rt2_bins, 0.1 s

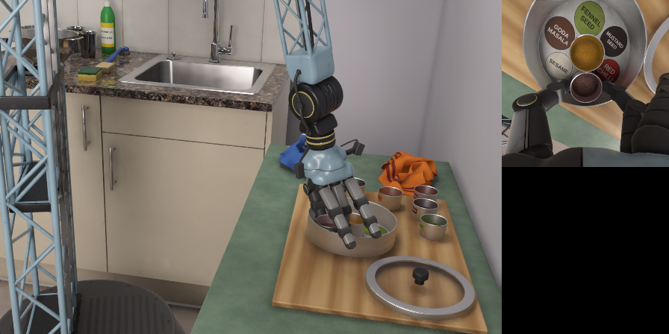R 564 -443 65, 21 1 -98, 25 -97 4, 53, tips 0 -38 175, 30 124 157, 0 38 180, -30 124 157. Camera 148 -1553 642, 19 91 -37, 98 -19 5

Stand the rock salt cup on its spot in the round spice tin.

0 128 128 128 128 128 128 191 128 128 128 128 128 128 128 128 128 128 128 128
